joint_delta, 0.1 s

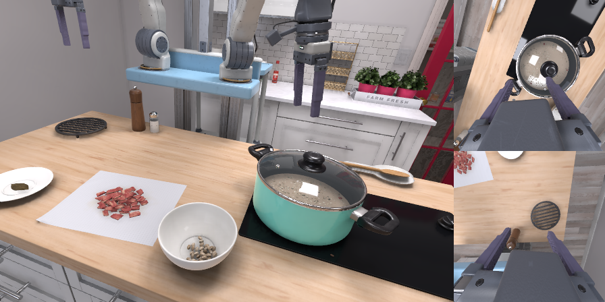R joints 15 -1 115 0 66 -8, 579 -265 1238, 0 0 -100, -13 -99 0, 80. L joints 32 26 92 -10 63 93, 643 458 1172, -8 14 -99, 87 50 0, 72. Torso joints 836. Camera 1221 440 1321, -85 -24 -46, -31 95 8

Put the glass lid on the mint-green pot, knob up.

done
